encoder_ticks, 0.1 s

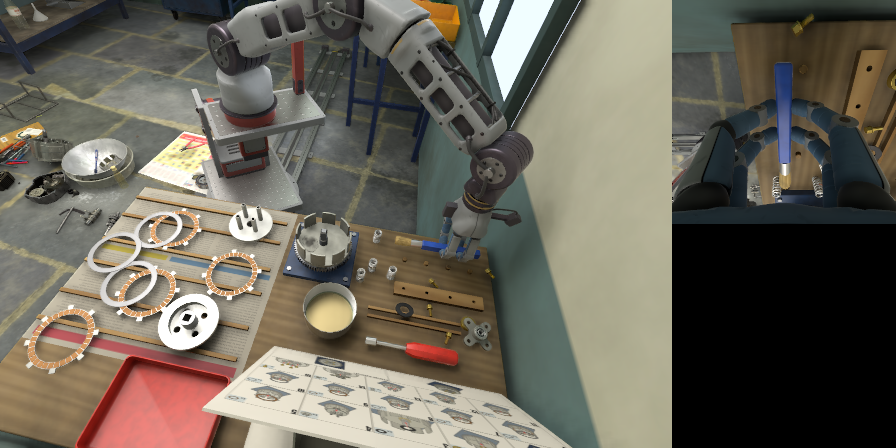R joints -22 58 61 0 61 57, 968 270 47, 0 1 -100, 82 -58 0, 10, tips 18 -13 145, 18 14 145, -18 13 145, -18 -13 145. Torso joints 391. Camera 1223 -175 626, -56 31 -77, 43 90 5
1802,2707,2738,2052,2743,2693,10,18,-13,145,18,14,145,-18,13,145,-18,-13,145,391

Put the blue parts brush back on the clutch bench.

1802,2707,2737,2052,2745,2693,0,18,19,126,18,-28,116,-18,-28,116,-18,29,116,391
